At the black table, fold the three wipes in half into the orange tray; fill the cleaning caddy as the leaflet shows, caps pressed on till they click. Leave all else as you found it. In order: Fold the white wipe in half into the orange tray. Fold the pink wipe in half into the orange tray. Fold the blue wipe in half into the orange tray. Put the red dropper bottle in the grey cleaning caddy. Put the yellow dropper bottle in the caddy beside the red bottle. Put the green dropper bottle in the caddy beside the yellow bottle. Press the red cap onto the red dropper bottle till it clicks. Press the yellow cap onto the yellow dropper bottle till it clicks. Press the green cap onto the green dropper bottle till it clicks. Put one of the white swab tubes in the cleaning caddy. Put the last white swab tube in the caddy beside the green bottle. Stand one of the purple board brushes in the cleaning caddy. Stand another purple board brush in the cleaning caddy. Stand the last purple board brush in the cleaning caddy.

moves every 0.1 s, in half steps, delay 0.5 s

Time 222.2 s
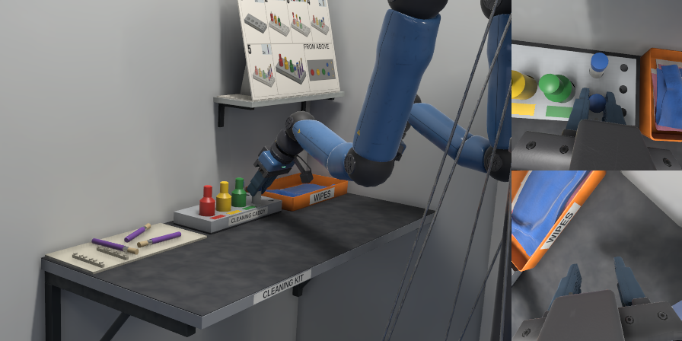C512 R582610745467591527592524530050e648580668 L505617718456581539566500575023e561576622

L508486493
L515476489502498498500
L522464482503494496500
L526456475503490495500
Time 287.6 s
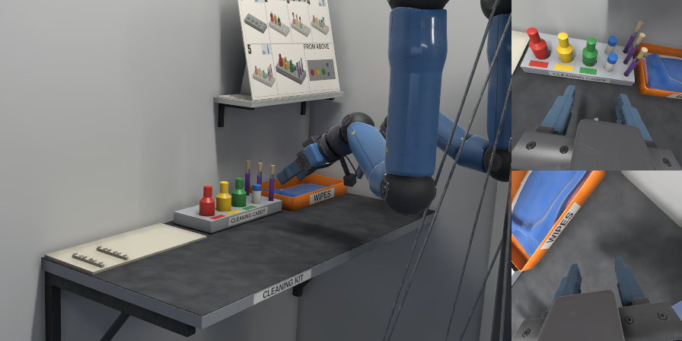C512 R582610745467591527592524530050e648580668 L524600688442565549564500577067e575580583

L498500498
hold
hold
hold
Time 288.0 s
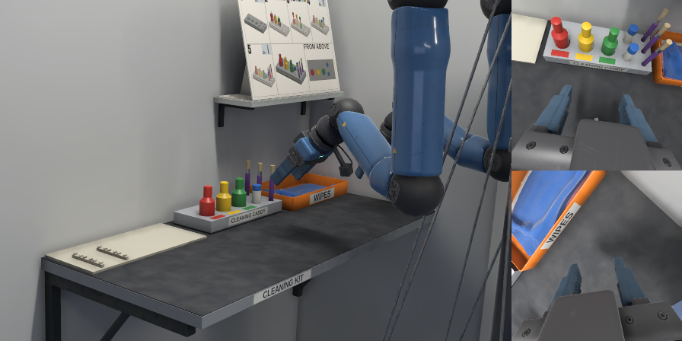C512 R582610745467591527592524530050e648580668 L521598678449574544564499577070e577579581

hold
hold
hold
hold
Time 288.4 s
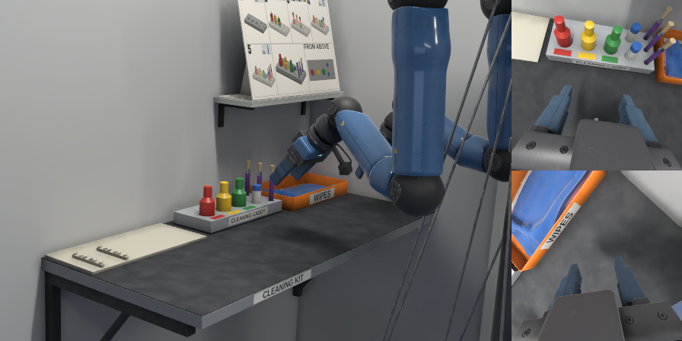C512 R582610745467591527592524530050e648580669 L521598678449574543564500577070e577579581

hold
hold
hold
hold
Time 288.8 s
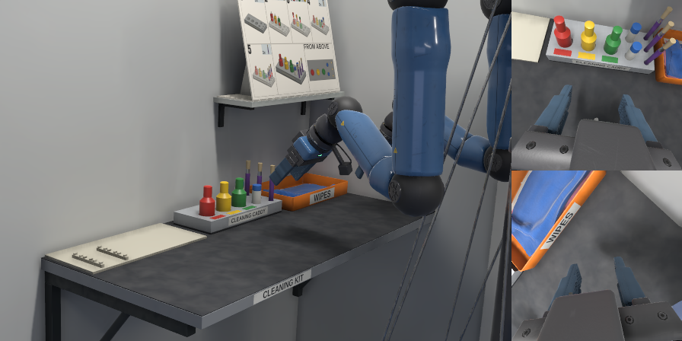C512 R582610745467591527592524530050e648580668 L521598678449574543564500577070e577579581

hold
hold
hold
hold
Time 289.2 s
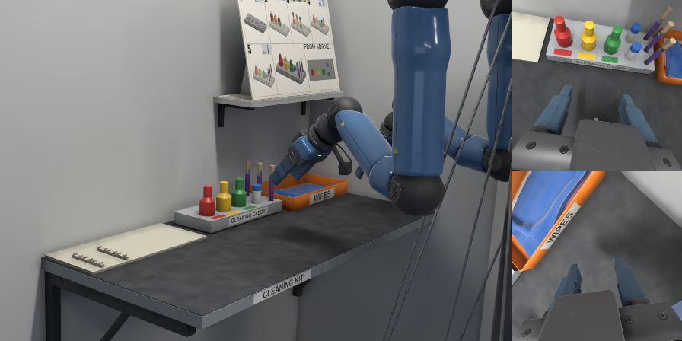C512 R582610745467591527592524530050e648580668 L521598678449574543564500577070e577579581

done
